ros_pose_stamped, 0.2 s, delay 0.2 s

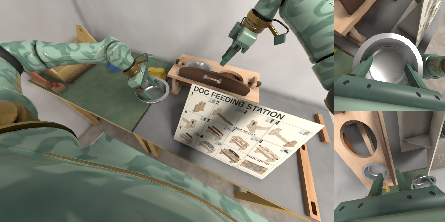R 595 -1 308, 0 26 -96, -100 0 0, 34. L 418 245 181, 17 -47 -87, -93 -36 1, 87. Base. Camera 124 30 573, 48 23 -84, 43 -90 0
right_pose: {position: {x: 0.5947, y: -0.0010, z: 0.3080}, orientation: {x: -0.702, y: 0.699, z: 0.095, w: 0.094}}
right_gripper: {position: 0.0338}
left_pose: {position: {x: 0.4183, y: 0.2446, z: 0.1815}, orientation: {x: 0.796, y: -0.546, z: 0.210, w: 0.151}}
left_gripper: {position: 0.0874}
base: {forward: 0.0000, left: 0.0000, turn_left: 0.000}

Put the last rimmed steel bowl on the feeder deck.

right_pose: {position: {x: 0.5947, y: -0.0010, z: 0.3080}, orientation: {x: -0.703, y: 0.699, z: 0.095, w: 0.093}}
left_pose: {position: {x: 0.4182, y: 0.2446, z: 0.1816}, orientation: {x: 0.796, y: -0.547, z: 0.210, w: 0.151}}
left_gripper: {position: 0.0922}
base: {forward: 0.0039, left: -0.0040, turn_left: 0.000}
